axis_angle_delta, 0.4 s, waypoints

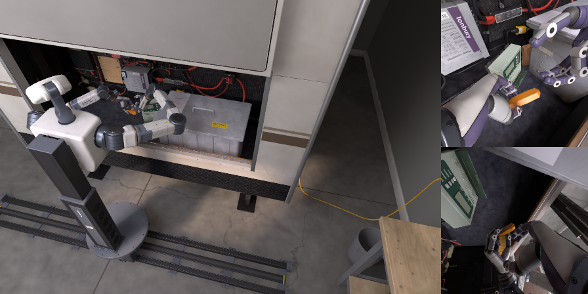R 553 -55 346, 21 95 -23, -46 -11 -88, 53, tips 15 13 124, 24 81 125, 6 81 125, -10 40 66, -22 39 60. L 552 11 249, -26 -43 -86, -95 29 14, 19, tips 15 -30 123, 23 -66 125, 6 -64 124, -10 -43 56, -22 -42 51. Base. Camera -727 -955 1536, 65 16 -74, 26 -97 2

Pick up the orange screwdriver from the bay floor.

right position: 0.4 -2.1 -2.1; rotation: -0.32 -0.60 0.74 17.8; gripper: 5.3; thumb: 0.0 0.0 0.0; index: 0.0 0.0 0.0; middle: 0.0 0.0 0.0; ring: 0.0 0.0 0.0; little: 0.0 0.0 0.0
left position: 0.5 1.1 4.0; rotation: -0.14 0.16 0.98 14.0; gripper: 0.4; thumb: 0.4 -3.1 -1.4; index: -0.2 1.8 -0.6; middle: -0.1 1.6 -0.7; ring: 0.0 0.0 0.0; little: 0.0 0.0 0.0
base: 0.0 0.0 0.0
